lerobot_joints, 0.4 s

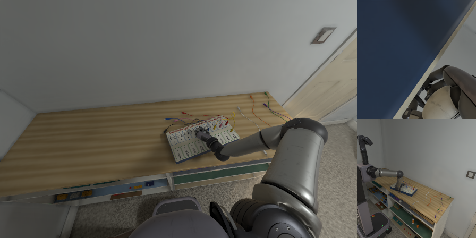R joints 100 54 20 114 -56 61 -111, 499 -206 73, 92 -29 -25, 30 95 0, 1, tips 14 29 90, 16 47 91, 5 38 53, -8 37 47. Torso joints 788. Base. Head -8 52. Camera 125 -13 674, 61 -8 -79, -14 -99 0
{"j1.pos": 100.2, "j2.pos": 53.5, "j3.pos": 19.6, "j4.pos": 114.5, "j5.pos": -56.1, "j6.pos": 61.0, "j7.pos": -110.8, "grip.pos": 1, "thumb_x.pos": 14.3, "thumb_y.pos": 29.0, "thumb_z.pos": 89.6, "index_x.pos": 16.2, "index_y.pos": 46.8, "index_z.pos": 91.1, "middle_x.pos": 5.2, "middle_y.pos": 37.6, "middle_z.pos": 52.8, "ring_x.pos": -8.3, "ring_y.pos": 36.6, "ring_z.pos": 47.1, "t1.pos": 788.1, "forward.pos": 0.0, "left.pos": 0.0, "turn_left.pos": 0.0, "pan.pos": -8.0, "tilt.pos": 52.1}

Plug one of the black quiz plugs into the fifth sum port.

{"j1.pos": 102.5, "j2.pos": 54.1, "j3.pos": 18.5, "j4.pos": 115.7, "j5.pos": -54.6, "j6.pos": 57.4, "j7.pos": -109.3, "grip.pos": 1, "thumb_x.pos": 17.1, "thumb_y.pos": 44.0, "thumb_z.pos": 82.3, "index_x.pos": 18.6, "index_y.pos": 31.8, "index_z.pos": 80.1, "middle_x.pos": 5.2, "middle_y.pos": 37.1, "middle_z.pos": 53.4, "ring_x.pos": -8.3, "ring_y.pos": 36.2, "ring_z.pos": 47.1, "t1.pos": 788.0, "forward.pos": 0.0, "left.pos": -0.1, "turn_left.pos": 0.0, "pan.pos": -8.0, "tilt.pos": 52.1}
